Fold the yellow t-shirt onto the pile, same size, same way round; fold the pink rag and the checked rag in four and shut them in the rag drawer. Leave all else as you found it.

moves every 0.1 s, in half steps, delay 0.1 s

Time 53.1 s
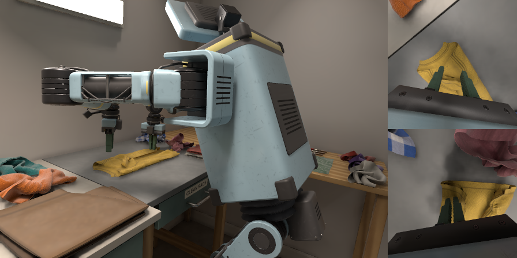C512 R454595553499600500597501476007e525523581 L420580491499600500484500599040e415517415

R541502509501510498500 L484504498501530498500e500496500
R536502505498510499500 L484506500501530498500
R531502502498510499500 L484506500500530500500
R524498496500512500500 L488510499498528499500
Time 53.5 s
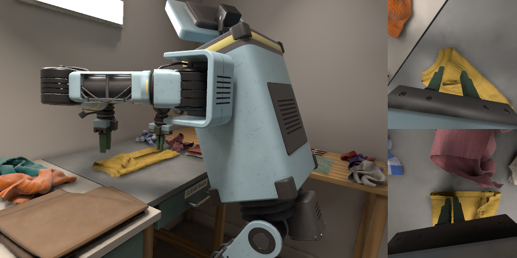C512 R463595555500600500595500469007e533523585 L416581490500600500507500600040e415517414

R517492492501512498500 L488512499500528500500
R511484490501512498500 L490514499500526500500
R509476490500512500500 L490514499500526500500
R509470490500512500500 L489512501500526500500
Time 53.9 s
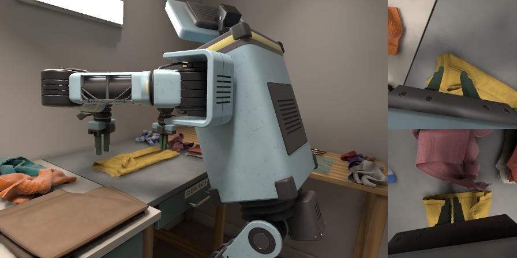C512 R467594554500600500592500460007e535522587 L414584490501600500528500596040e415518414

R509466490500512500500e503480503 L491514502500524500500
R507466489500512500500e501476502 L494514500500522500500
R505468491500510500500 L494514500500520500500
R502482494 L496510501500512500500
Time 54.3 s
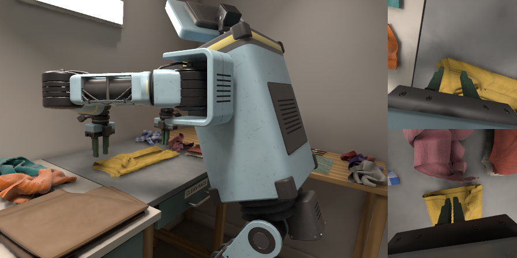C512 R469586551500600500588500452007e537518588 L412587490501600499545500589040e415519415

R501492498500502500500
hold
R500500500
R499500498500500500534
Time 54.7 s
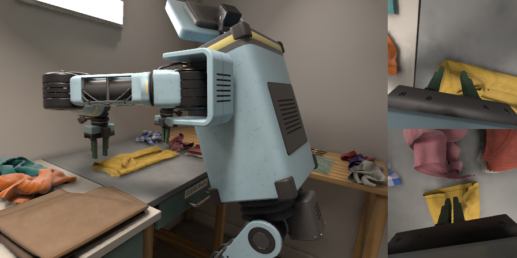C512 R469584551500600500587500450007e537517588 L411588490501600499550500587040e415520415

R496498491500504500500
R497496481500510500500
R495494474500514500500
R494494469500516500500
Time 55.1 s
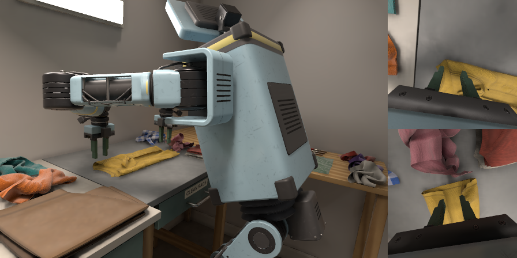C512 R469583548500600500584500446041e535517587 L411588490501600499550500587040e415520415

R491494464500518500500 L500502500
R489494462501522498500 L500502500502502501500
R489494458501522498500 L500502500
R489494456500524500500
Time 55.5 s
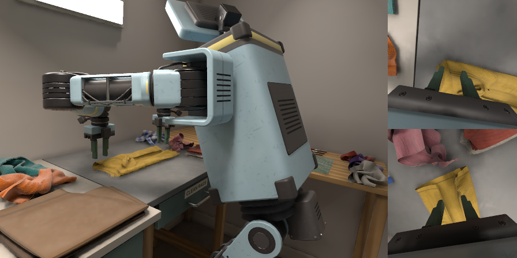C512 R467582540500600500575500434041e531518585 L411588490500600500550500586040e415520415

R487494455500526500500 L500502500
R486494453500526500500
R485496448500528500500e465496476 L500502500
R483496448500528500500e464496474 L500502500
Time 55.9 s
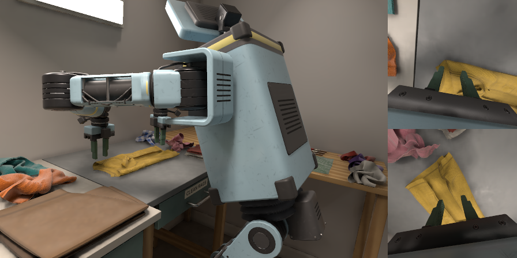C512 R464581530500600500561500421041e524518581 L411588490500600500550500586040e415520415

R481496447500530500500e462498471 L500502500
R481498447500530500500 L500504500500502500500
R480498445500530500500 L500502500
R478498444500532500500
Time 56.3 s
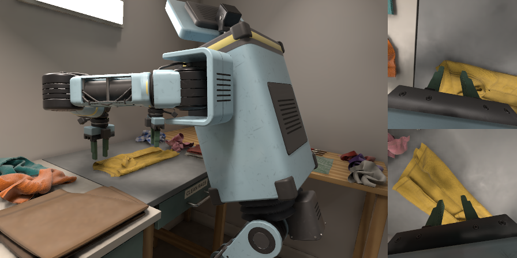C512 R460580518500600501542500409041e516518574 L411589490500600500551500586040e415520415

R476500444500534500500 L500502500
R476500444500536500500
R476502444500536500500 L500502500500502500500
R474504441500536500500e463502453
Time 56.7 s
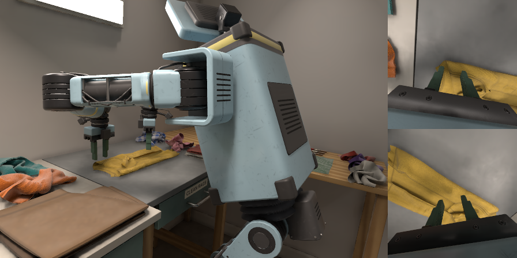C512 R455580506500600500517500401041e507519565 L411589490500600500551500586040e415521415

R474506443500534500500 L500502500
R473504445500534500500 L500502500
R473504447500534500500 L500502500
R475506448500534500500
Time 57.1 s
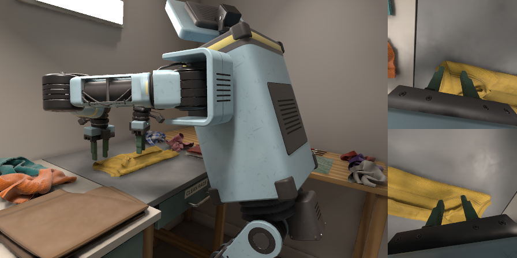C512 R450581494501600500491500400041e500520555 L411590490500600500552500585040e415521415

R476508452499532502500 L500502500
R476508456499530502500 L502502501500502500500
R477508463500528500500
R478510465500526500500e484502460 L500502500
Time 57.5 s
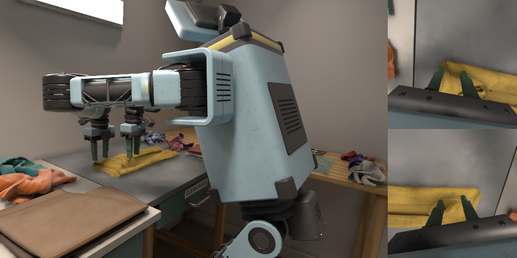C512 R445583484500600500468500405041e495522544 L411590491500600500553500585040e415521415

R481514470500522500500e487502463
R483516473500518500500
R485520477500514500500 L500500500
R487524480499512502500
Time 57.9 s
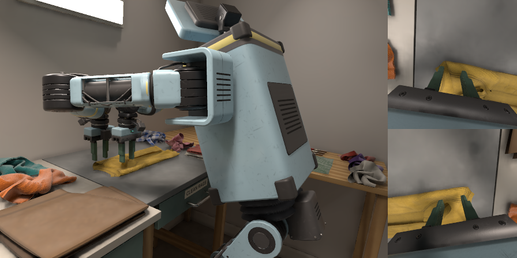C512 R441586477501600500453500412041e492524536 L411590490500600500553500585040e415521415

R488524484499510502500 L500502500
R492520485500508500500
R496512493
hold
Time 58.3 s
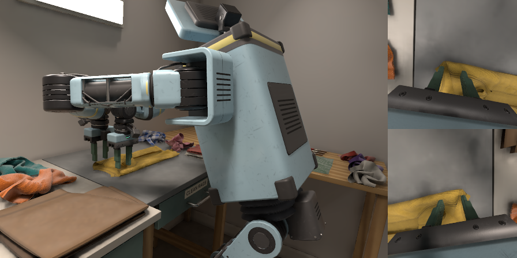C512 R439591474501600500447500415041e491527531 L411591490500600500553500585040e415521415

hold
hold
R500508500 L502508501
R500514500 L502516501499502502500
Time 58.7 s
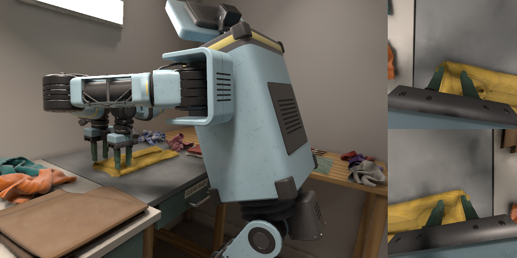C512 R438591474500600500447500415041e491527530 L411591490500600500553500585040e415521415

R498518499499502502500 L500520500
R498516499 L499518502
R500512500 L500512500
hold
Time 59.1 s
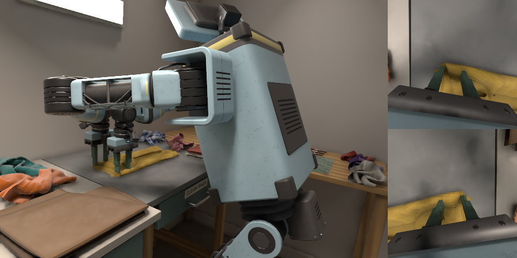C512 R438594474499600500446500416041e491529530 L412595491499600500554500584040e416523416

R500500500
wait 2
R500502500 L500502500
R500504500 L500506500
R500506500 L500508500
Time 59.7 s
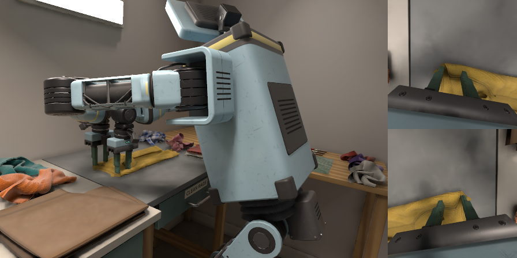C512 R438595474499600500446500416041e491529530 L412595491499600500553500585040e416523416

R500506500 L500506500
R500506500 L500506500
R500506500 L500506500
R500508500 L500506500
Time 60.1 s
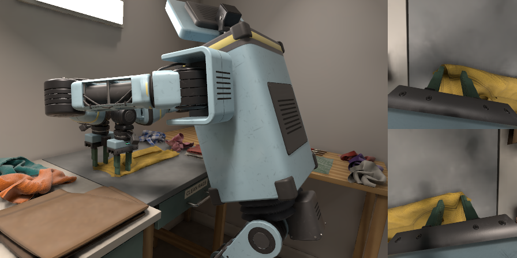C512 R438596474500600500446500416041e491530530 L412596491499600500553500585040e416524416

R500508500 L500506500
R500506500 L500508500
R500506500 L500508500
hold
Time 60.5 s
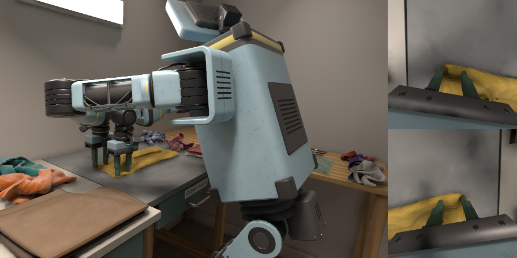C512 R438597474499600500446500416041e491531529 L412597491499600500553500585040e416525416

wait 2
L498506499500500500500
R499504502500500500494 L498506499500500500494
hold
R498506499498500499494 L501506498498500499494
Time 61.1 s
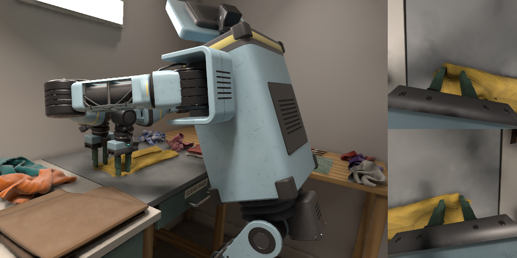C512 R438597474500600500447500415035e491531529 L412597491500600501554499584034e416525415

hold
R498506499500500500494 L499506498498500501494
hold
R500504500499500502494 L499506498498500499494
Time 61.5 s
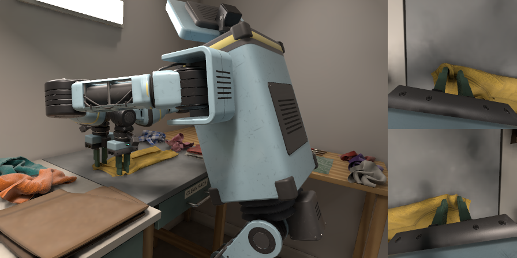C512 R438597474500600500447500415023e491531529 L412597491499600501554500584023e416525416

hold
R498506499498500499494 L499508498500500500494
hold
R500506500500500500496 L499506496498500499496
